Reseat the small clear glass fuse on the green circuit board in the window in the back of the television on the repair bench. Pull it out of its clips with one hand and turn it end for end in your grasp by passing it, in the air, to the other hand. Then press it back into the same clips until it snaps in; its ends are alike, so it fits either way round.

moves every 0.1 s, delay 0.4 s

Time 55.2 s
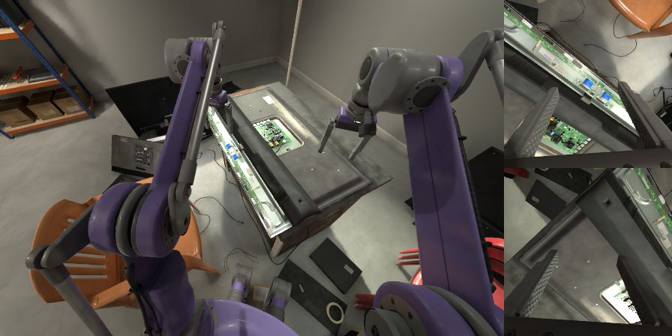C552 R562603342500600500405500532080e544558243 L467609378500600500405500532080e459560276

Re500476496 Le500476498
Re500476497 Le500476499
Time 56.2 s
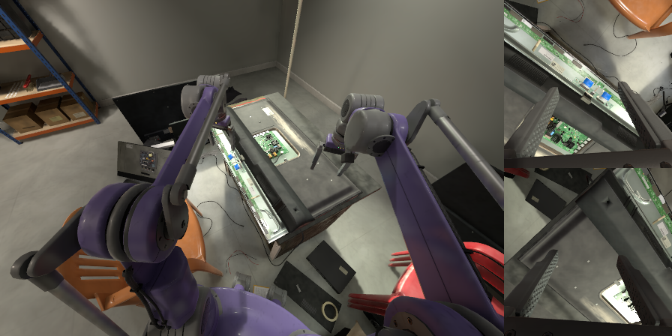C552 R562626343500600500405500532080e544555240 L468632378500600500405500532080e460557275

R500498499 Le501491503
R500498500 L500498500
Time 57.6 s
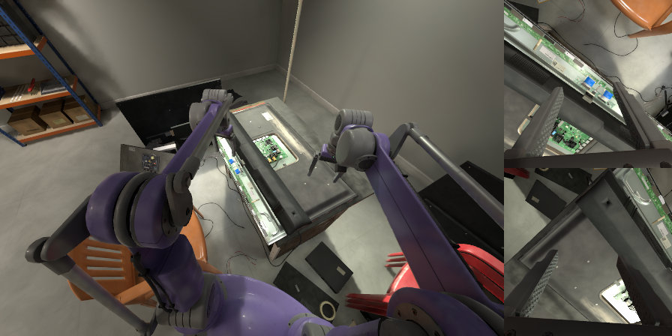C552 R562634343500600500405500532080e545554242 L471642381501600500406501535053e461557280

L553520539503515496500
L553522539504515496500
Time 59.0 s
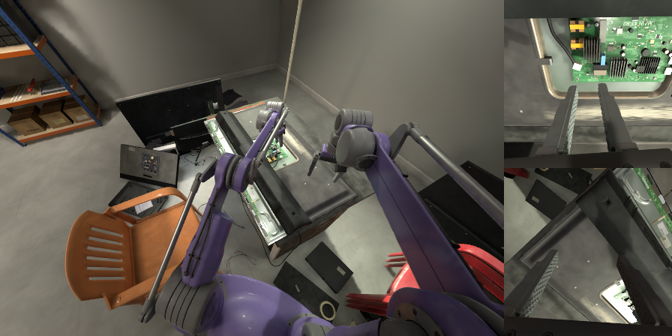C552 R562634343500600500405500532080e544554242 L539680429521597511451501587028e487605327

L500499500500500500500
hold
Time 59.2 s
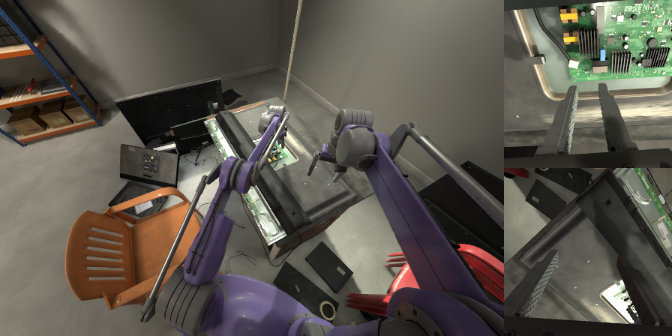C552 R562634343500600500405500532080e545554242 L541684431523597511454501589028e487609328

hold
L501506502
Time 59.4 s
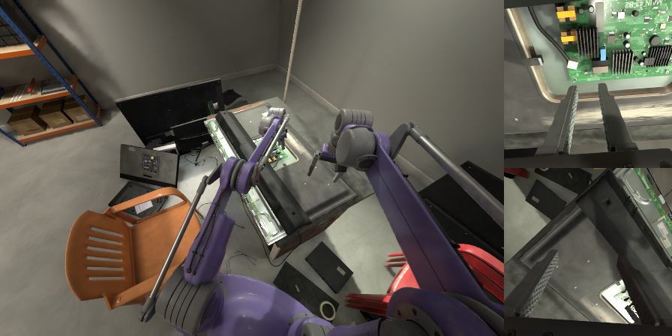C552 R562634343500600500405500532080e545554242 L541685431523597512455500589028e487609328

L503512503
L505518505
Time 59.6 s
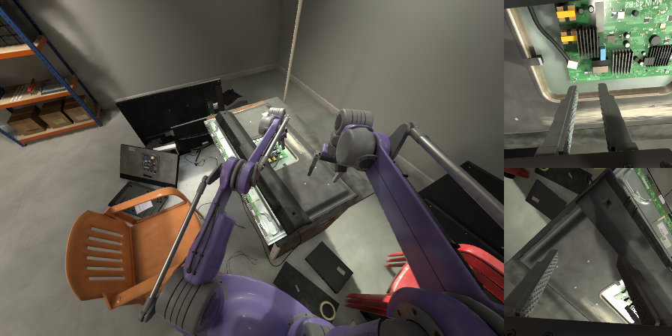C552 R562634343500600500405500532080e545554242 L541685431523597512455500589028e488609328

L506520505500501500500
L507521505
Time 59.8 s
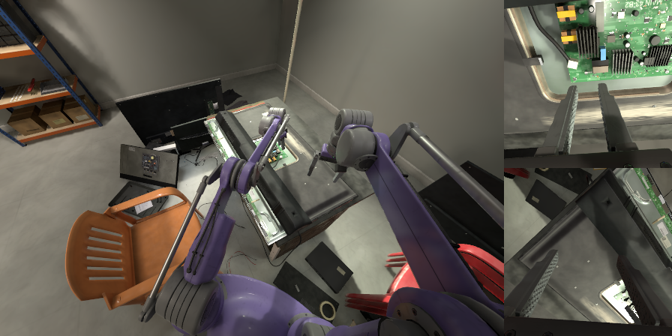C552 R562634343500600500405500532080e545554242 L541686431523597512455500589028e488610329

L506520505
L505516504
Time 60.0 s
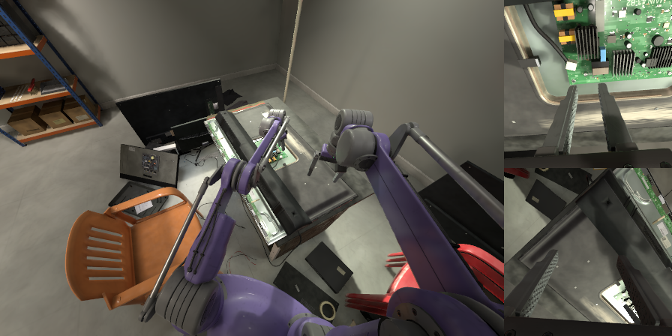C552 R562634343500600500405500532080e545554242 L542690432523597512455500589028e488613330

L503512502
L501508501
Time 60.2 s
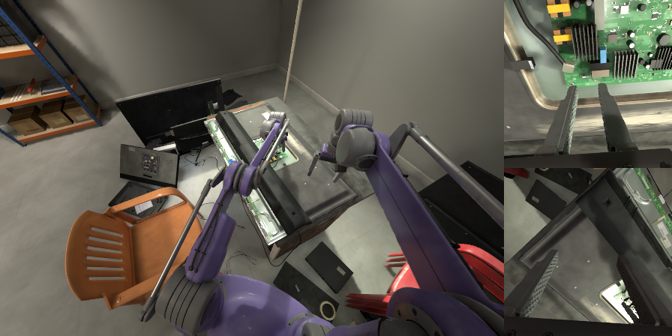C552 R562634343500600500405500532080e545554242 L544694433523597511456500590028e489619331

L500506500
L500504500
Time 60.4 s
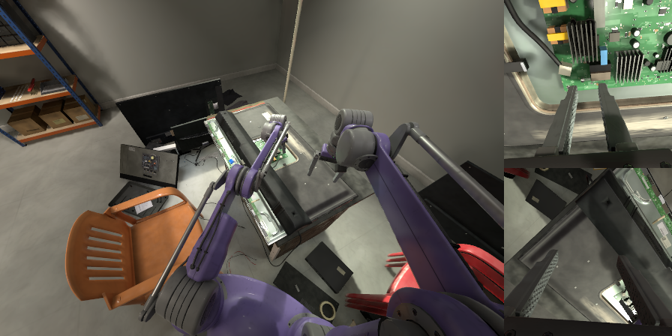C552 R562634343500600500405500532080e545554242 L545698434523597511456500590028e490624332

L500503500
hold
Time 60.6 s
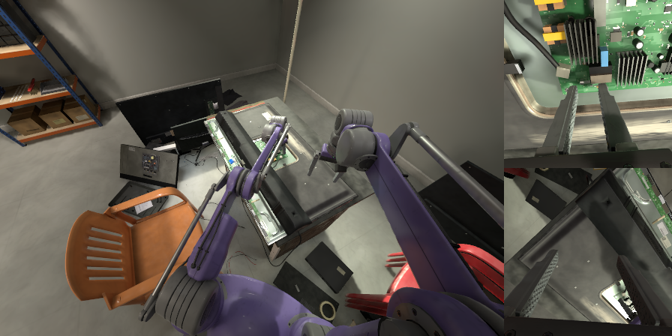C552 R562634343500600500405500532080e545554242 L545700434523597511456500590028e490626332

hold
hold
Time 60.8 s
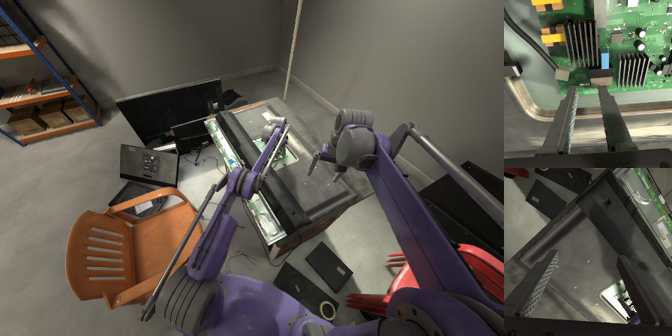C552 R562634343500600500405500532080e545554242 L545701434523597511456500590028e490626332

L500499500500500500473
hold
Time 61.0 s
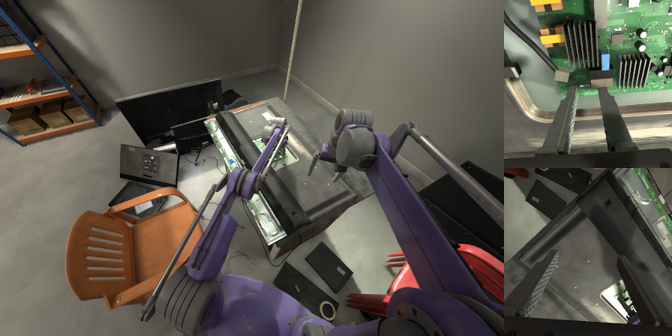C552 R562634343500600500405500532080e545554242 L545701434523597511456500590028e490626332

L500500500
hold
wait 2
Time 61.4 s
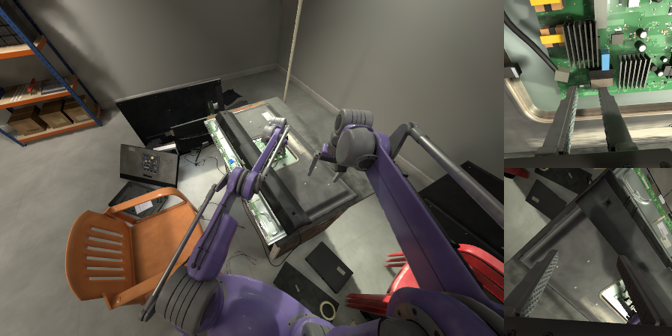C552 R562634343500600500405500532080e545554242 L545701434523597511456500590025e490626332

R500500502500501500460 L500499500
R500501504501504500460 L499497500
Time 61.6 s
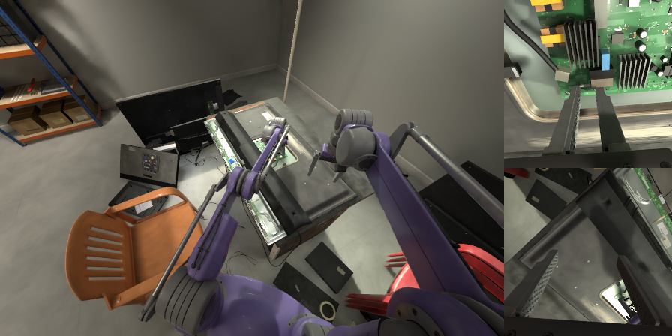C552 R562634343500600500405500532080e545554242 L545701434523597511456500590019e490626332

R499502508503508501460 L499494500
R499503513505512502460 L498492500
R498504518506517503464 L498490499
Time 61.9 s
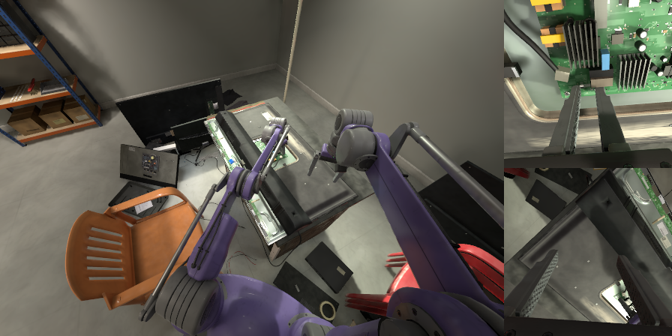C552 R562634343500600500405500532080e545554242 L545701434523597511456500590019e490626332

R498505522507522504500 L498487499
R498506525508525506500 L498484499
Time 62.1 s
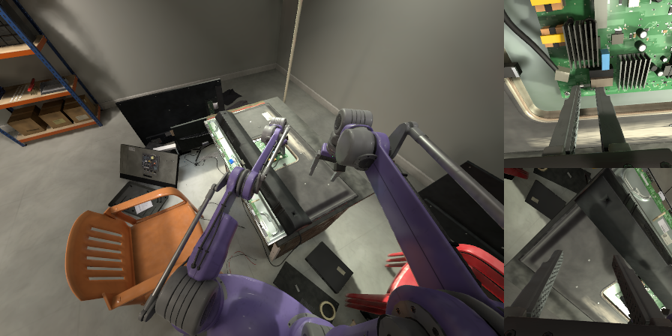C552 R562635345500600502407499537053e544554242 L545701434523597511456500590019e490626332

R497507527509528507500 L498482499
R497508530508529509500 L499490499
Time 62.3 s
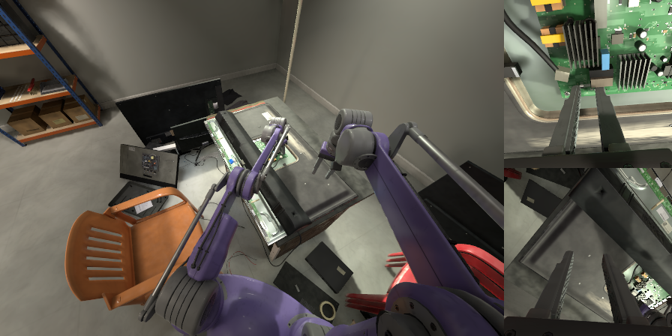C552 R561636348498600506412495548024e545555243 L545701433523597511456500590019e490625331

R498509533508530510500 L500493501
R498508534508531511500 L501492501
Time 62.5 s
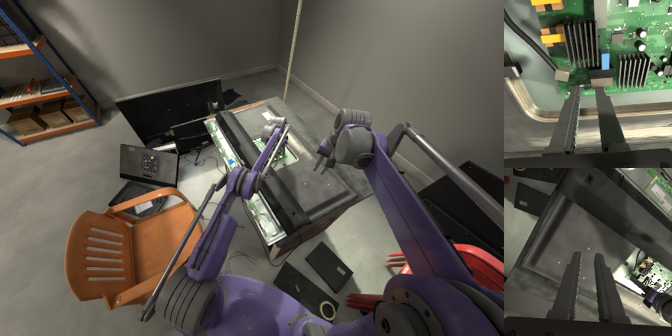C552 R561637354496599512423489563017e545555246 L545698434523597511456500590019e490624331

R497508533508530512500 L500491500500498499500
R497508532508529514500 L501490499498493496500
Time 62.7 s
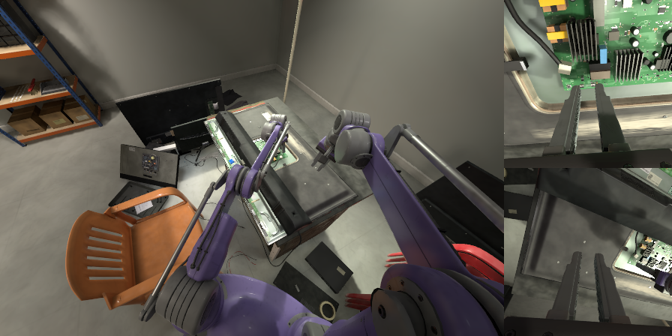C552 R561639361493598519439480577017e546556249 L544695434523597512456500590019e490622332

R497508532508529515500 L501488500495485492500
R496508533507529516500 L502487500492477489500
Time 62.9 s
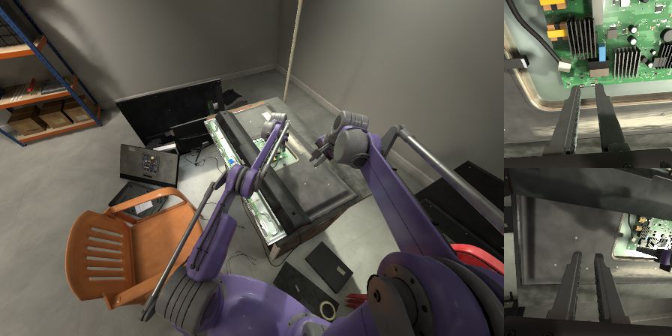C552 R560640368491596527460472587017e547557252 L544694434523597511456500590019e490622331

R496508533506528517500 L501487500490473487500
R496508532506528519500 L502487499487470485500
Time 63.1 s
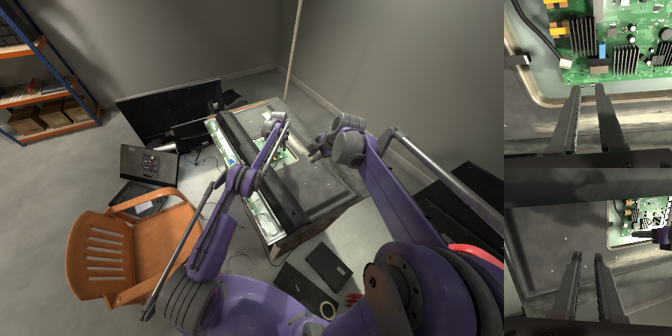C552 R560642375488593534482464591017e547558255 L545692434525596511452502587019e489620331

R496508532506527520500 L502487499484467483500
R496509532505526520500 L502486500481466482500
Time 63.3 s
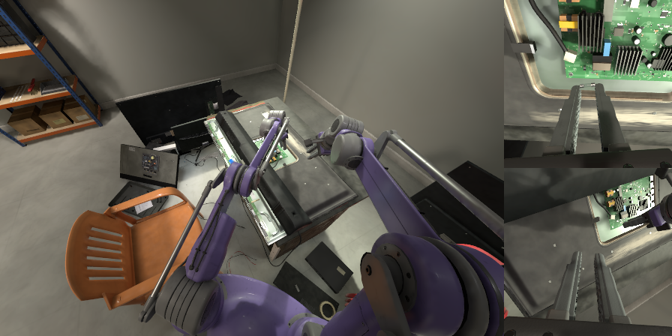C552 R559644382486590542506458591017e548559258 L545689434530595511439511578019e488617331

R496509532505525521500 L502486500479465482500
R495509532504524522500 L501487499476465482500
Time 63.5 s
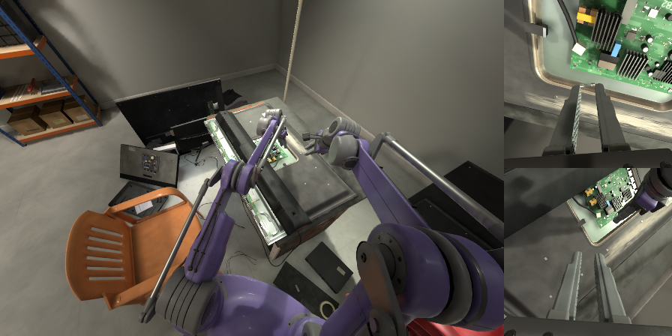C552 R558646389483586549530457585017e549561262 L545686434538592510425524562019e486614331

R495510531504524524500 L501487498473465482500
R494510530504523525500 L501488499471466482500
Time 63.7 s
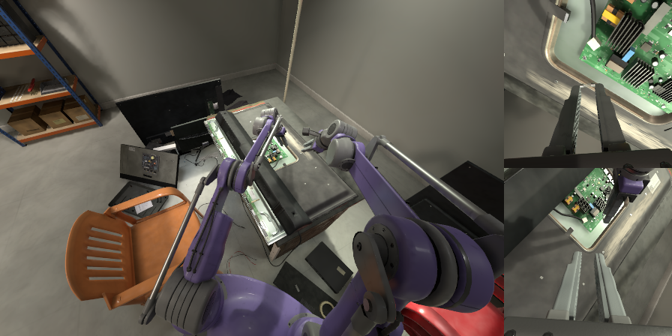C552 R557648396481581556552460576017e550563266 L546683434548588509417542537019e483611331

R494510530504522525500 L501489499469468482500
R493511529503520525500 L499489499468471482500
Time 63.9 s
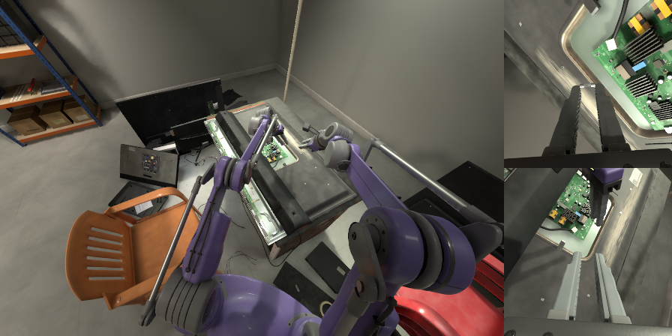C552 R556650402479576562571468563017e551565270 L546680433557582508418556507019e481609331

R493511528503519525500 L498489499468473483500
R493511526502517525500 L498490499468476485500
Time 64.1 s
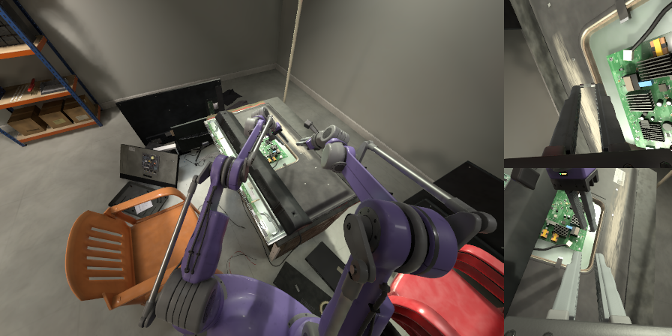C552 R555652409476570568585481549017e551568274 L546678433565576506428564474019e479608331

R493511523502515524500 L498491499469480486500
R494511520502513522500 L498493499472483487500
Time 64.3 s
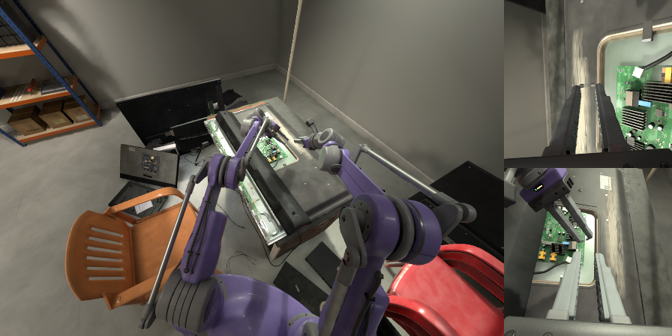C552 R554654415475563573594497535017e552572279 L546675433573568505445563445019e476609332

R494510518501511519500 L498495499476486490500
R494508514501509517500 L498496499481490492500
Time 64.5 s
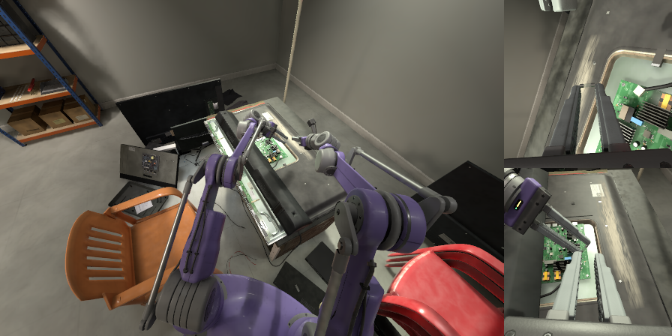C552 R552657421473557577596514523017e552575283 L546673433580560504464553423019e475609332

R494507511501507514500 L498497499485493494500
R495506508501505510500 L499498499490495496500
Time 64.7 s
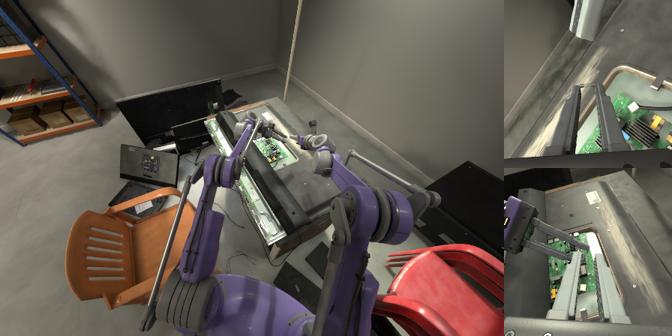C552 R551659425472552581594530514017e553579287 L545672432585553503479537410019e473610333

R497504505500503507500 L500499499494497498500
R498502502500502504500 L500500500497499499500
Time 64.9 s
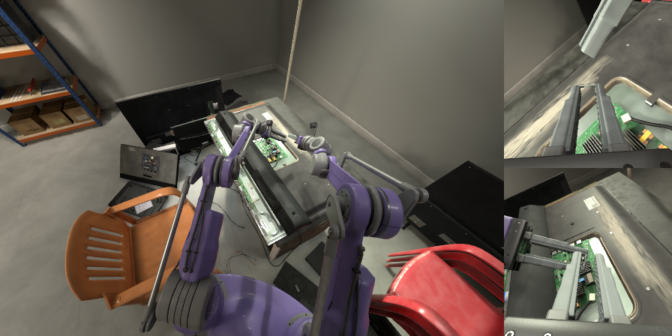C552 R550661429471548583591542507017e553582289 L545671432588548502489525404019e472611334

hold
R500500500
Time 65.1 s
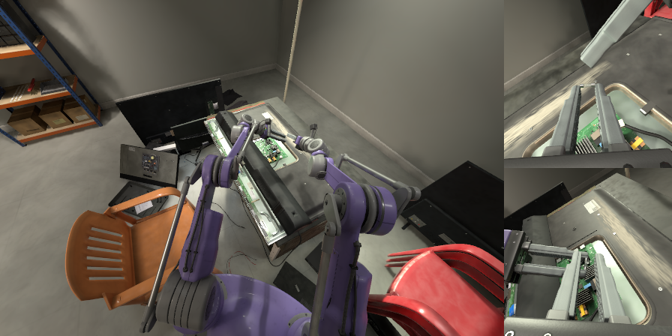C552 R548662430471545585587549504017e552584291 L545670432589545502493517402019e472611334

hold
hold
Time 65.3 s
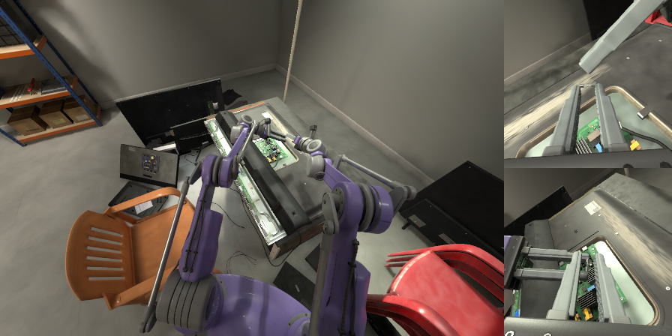C552 R548663431471544585585552503017e552585292 L545670432590544501494514401019e472611334

R498503501500500500497
R496506502500500500497
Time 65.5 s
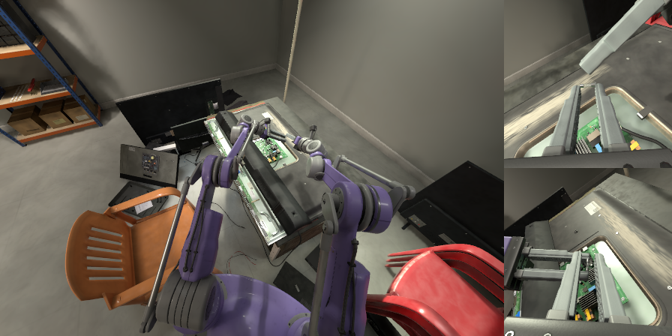C552 R548663431471544585585552503017e552585292 L545670432590544501494514401019e472612334

R495509502
R496509502
R497507502
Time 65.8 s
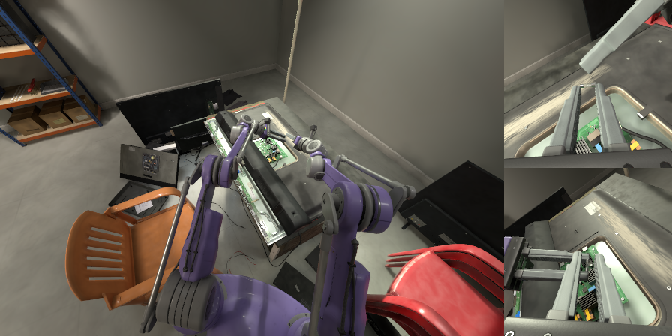C552 R548663431471544585585552503017e552585292 L545670432590544501494514401019e472612334

R498504501
hold
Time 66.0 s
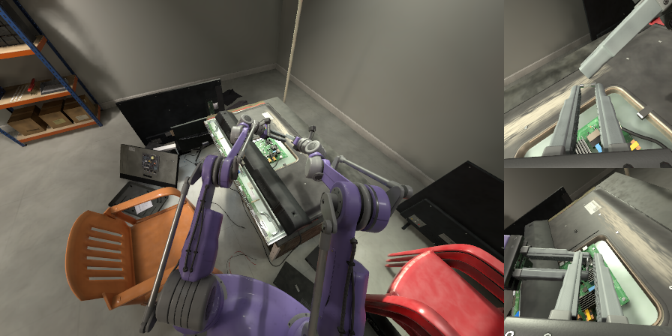C552 R547665432471543585585552503014e552586293 L545670432590544501494514401019e472612334

hold
R500500500500500500486
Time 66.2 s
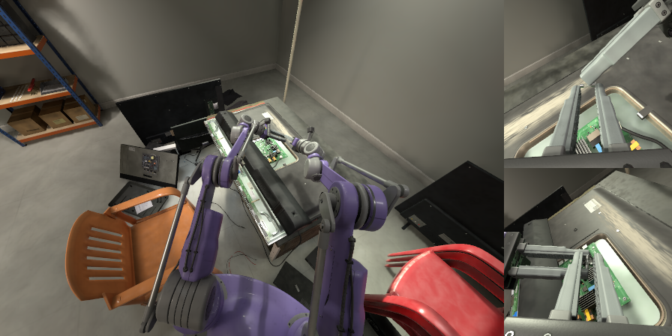C552 R546667432471543585585552503014e552587294 L545670432590544501494514401019e472612334

hold
hold
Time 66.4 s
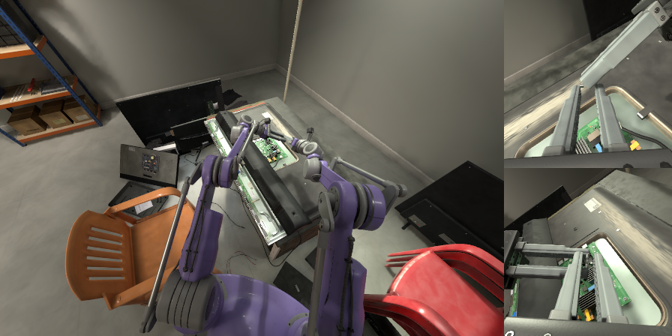C552 R546667432471543585585552503014e552587294 L545670432590544501494514401019e472612334

hold
hold
hold
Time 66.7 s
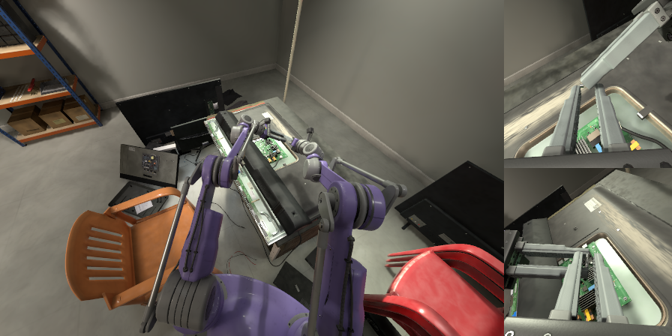C552 R546667432471543585585552503012e552587294 L545670432590544501494514401019e472612334

L499499500500500500513
hold
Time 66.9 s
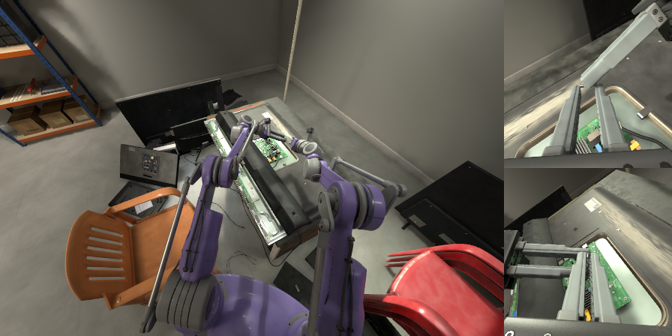C552 R546667432471544585585552503005e552587294 L545670432589545501494514401019e472612334

hold
hold
L495498500
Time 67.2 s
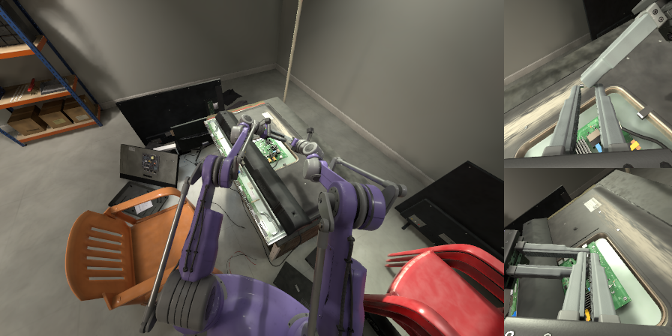C552 R546667432471544585585552503005e552587294 L545670432589545501494514401019e472611334

L485495499
R500503501500499497500 L471489498
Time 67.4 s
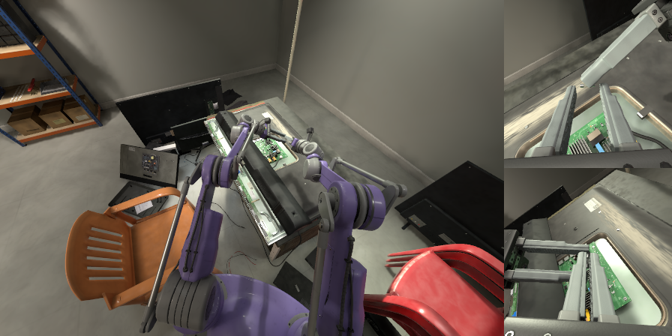C552 R546667432471543585585552503004e552587294 L544670432589545501494514401032e472611334

R500509502500496493500 L459483496
R499519502499490486500 L452480494
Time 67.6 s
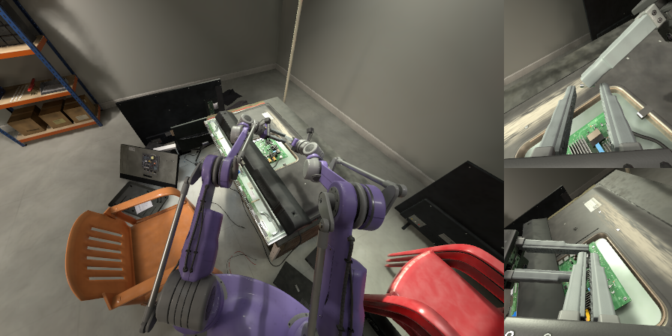C552 R546667432471543585585552503004e552587294 L544670432589545501494514401032e471611334

R497531503498484478500 L450478492
R495539503498479473500 L451477490
